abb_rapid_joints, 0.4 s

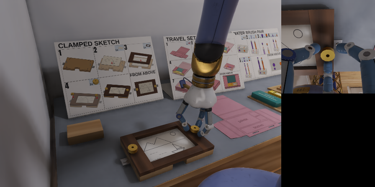R joints -29 25 -48 132 33 35 83, 383 -76 49, 1 0 -100, -61 -79 0, 34, tips 0 -25 147, 22 13 147, -22 12 146. Torso joints 492. Base. Camera 61 313 396, 78 -46 -43, -50 -86 1
MoveAbsJ [-29.1,24.8,-47.9,132.3,33.0,34.6,83.5], vmax, fine, tool0;
g_MoveTo 34.4;
Set_thumb [0.0,-25.2,146.6];
Set_index [21.8,13.0,146.8];
Set_middle [-21.8,12.4,146.4];
Set_torso [492.2];
Set_base [0.0,0.0,0.0];

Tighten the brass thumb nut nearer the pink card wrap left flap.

MoveAbsJ [-19.2,21.7,-36.4,132.3,24.7,31.9,39.7], vmax, fine, tool0;
g_MoveTo 34.3;
Set_thumb [0.0,-25.0,146.6];
Set_index [21.0,12.3,146.8];
Set_middle [-21.4,12.2,146.7];
Set_torso [493.2];
Set_base [-0.1,0.0,0.0];
